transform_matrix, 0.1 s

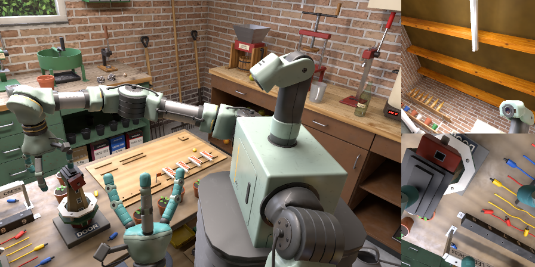R 652 -195 265, -3 -3 -100, 81 59 -4, 111, tips 0 -63 146, 55 32 147, -55 32 146. L 339 119 474, 5 -56 83, -6 82 56, 142, tips 0 82 147, 71 -41 147, -71 -41 147. Base. Camera 304 562 813, -13 -87 -48, -99 12 5
right matrix: -0.588 0.808 -0.028 0.652 0.809 0.587 -0.030 -0.195 -0.008 -0.041 -0.999 0.265; gripper: 0.111; thumb: 0.000 -0.063 0.146; index: 0.055 0.032 0.147; middle: -0.055 0.032 0.146
left matrix: 0.997 -0.063 0.046 0.339 0.078 0.824 -0.562 0.119 -0.002 0.564 0.826 0.474; gripper: 0.142; thumb: 0.000 0.082 0.147; index: 0.071 -0.041 0.147; middle: -0.071 -0.041 0.147
base: 0.000 0.000 0.000

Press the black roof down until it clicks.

right matrix: -0.582 0.813 -0.004 0.653 0.813 0.582 -0.001 -0.195 0.001 -0.004 -1.000 0.264; thumb: 0.000 -0.063 0.147; index: 0.055 0.032 0.146
left matrix: 0.997 -0.062 0.046 0.340 0.078 0.823 -0.562 0.118 -0.003 0.564 0.826 0.474
